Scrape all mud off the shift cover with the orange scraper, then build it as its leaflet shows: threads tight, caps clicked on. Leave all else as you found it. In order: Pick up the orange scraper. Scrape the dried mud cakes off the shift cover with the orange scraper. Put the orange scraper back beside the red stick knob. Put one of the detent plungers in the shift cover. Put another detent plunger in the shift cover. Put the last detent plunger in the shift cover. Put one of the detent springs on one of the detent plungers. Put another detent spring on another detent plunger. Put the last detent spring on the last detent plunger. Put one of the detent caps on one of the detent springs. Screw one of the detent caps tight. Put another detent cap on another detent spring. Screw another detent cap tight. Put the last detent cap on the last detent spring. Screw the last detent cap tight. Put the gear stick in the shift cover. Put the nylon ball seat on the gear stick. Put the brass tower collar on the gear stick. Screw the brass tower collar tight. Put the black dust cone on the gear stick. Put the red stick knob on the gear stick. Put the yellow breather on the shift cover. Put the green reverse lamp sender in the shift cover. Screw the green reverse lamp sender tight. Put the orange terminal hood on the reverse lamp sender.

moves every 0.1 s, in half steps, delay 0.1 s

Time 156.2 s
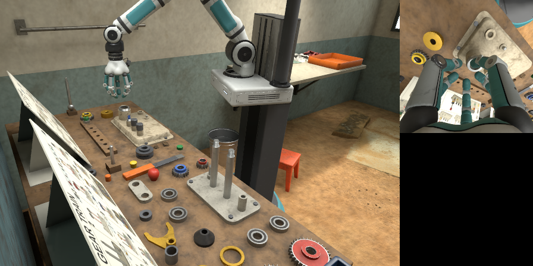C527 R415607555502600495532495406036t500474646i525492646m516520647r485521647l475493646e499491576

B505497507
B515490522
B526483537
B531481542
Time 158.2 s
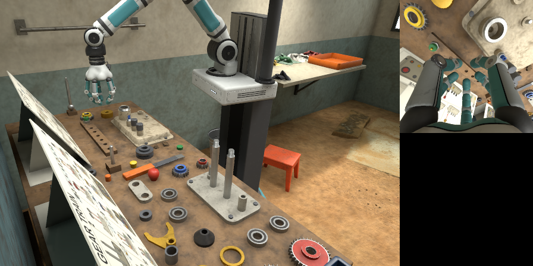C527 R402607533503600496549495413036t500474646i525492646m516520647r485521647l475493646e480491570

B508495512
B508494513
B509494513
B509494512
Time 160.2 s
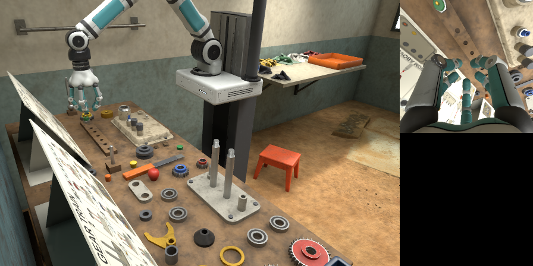C527 R395607513504600496562495422036t500474646i525492646m516520647r485521647l475493646e466491561

hold
hold
hold
hold
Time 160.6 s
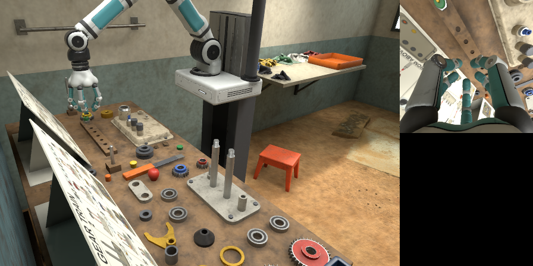C527 R395607512504600496563495423036t500474646i525492646m516520647r485521647l475493646e466491561

hold
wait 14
R480496515
R457492530497500499500
R437486545
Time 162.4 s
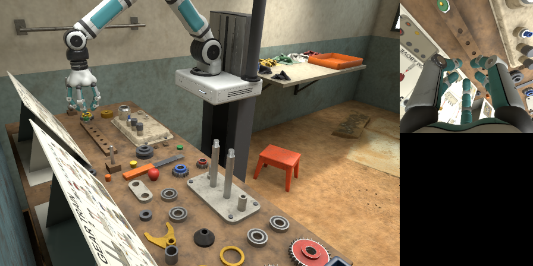C527 R392607514504600496563494422036t500474646i525492646m516520647r485521647l476493646e465491561

R425482553497498499500
R420480555497498499500
R418480556497500499500
R416484557497500499500
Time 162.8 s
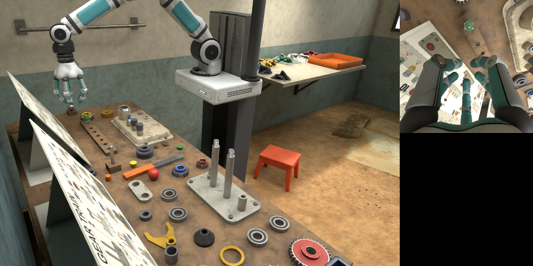C527 R375603525506600494564492423036t500474646i525492646m516520647r485521647l476493646e457496565

R416488557497498499500
R418492556497498499500
R418498556497500499500
R418510556497500499500
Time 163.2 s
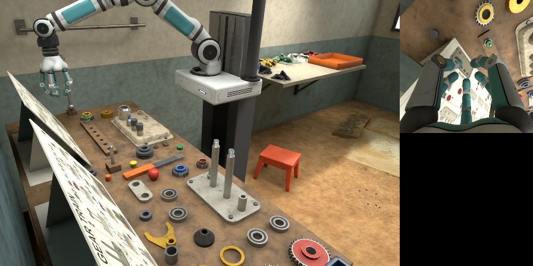C527 R356601538507599492564489424036t500474646i525492646m516520647r485521647l476493646e446505569

R420522555
R427538551498500501500
R435554544496500499500
R450572534
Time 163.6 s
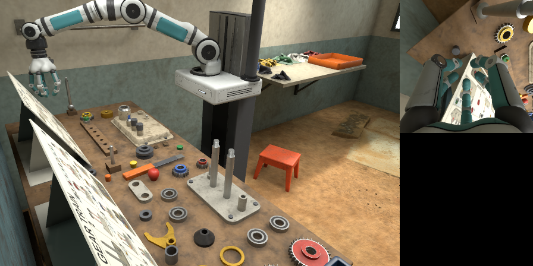C527 R339608549509599490564487424036t500474646i525492646m516520647r485521647l476493646e433522573

R466584524498498501500
R481578513498498501500
R491564505
R499536503498500501500
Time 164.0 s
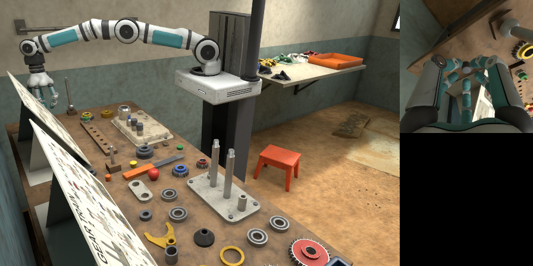C527 R332626554510599488565484425036t500474646i525492646m516520647r485521647l476493646e425542576

hold
hold
hold
R502498499
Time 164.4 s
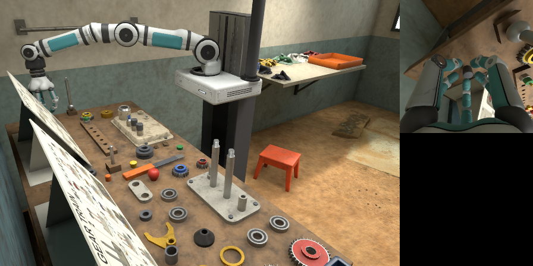C527 R332629554510599488565484425036t500474646i525492646m516520647r485521647l476493646e424546576

hold
R504500494
R508502480
R511504471
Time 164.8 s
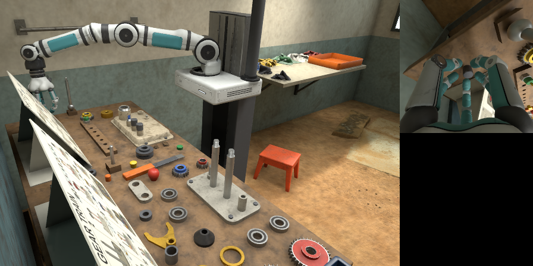C527 R332629553510599488565484425036t500474646i525492646m516520647r485521647l476493646e424546576

R512506468
R510510473
R507518483
R506524492500498500500
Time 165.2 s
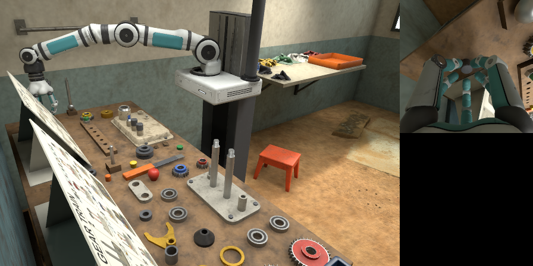C527 R333632546510599488565484425036t500474646i525492646m516520647r485521647l476493646e425545573

R506522498
R503514501t500503500i497501500m497498500r502497500l503500500
Rt500507500i494502500m497496500r503496500l506501500
R502500499t500510500i491503500m497496500r503496500l504501500
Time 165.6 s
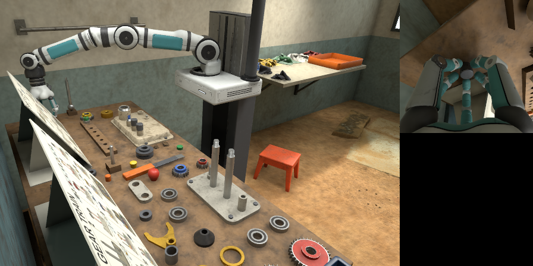C527 R334636546510599488565484426033t500475647i524492646m515520647r486520647l477492646e425548572

Rt500505500i495501500m497496500r503496500l504502500
Rt500501500i495502500m497496500r503496500l504502500
R503498501t500498500i500500499m500500499r500499500
Rt500505498i495502497m497496497r503496497l504501498
Rt500511495i486504492m492489492r508489492l512504493
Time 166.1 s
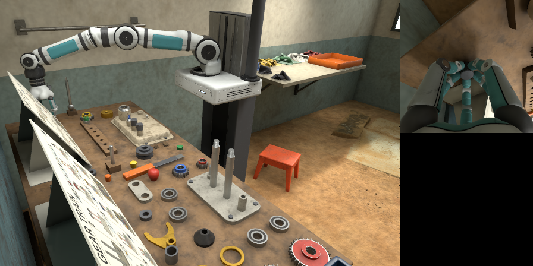C527 R334636546510599488565484426025t500480647i519494647m512517647r488517648l481494647e425548572

Rt500513494i483505491m489485491r510486491l515505491
hold
Rm490487492
R504498501
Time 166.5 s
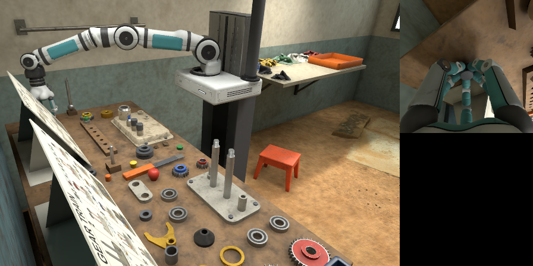C527 R334636546510599488565484426021t500482646i517494646m512515646r488515646l482495646e425548572

hold
hold
hold
R501484502
R500470506
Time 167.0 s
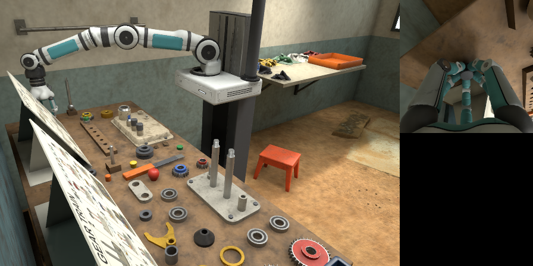C527 R334636546510599488565484426021t500482646i517494646m512515646r488515646l482495646e425548572

R497464516
R498464524
R502458529t500512493i484506491m489487491r511487491l515504491
R508448529500498500500t500514492i482506489m488485489r512485489l517505489
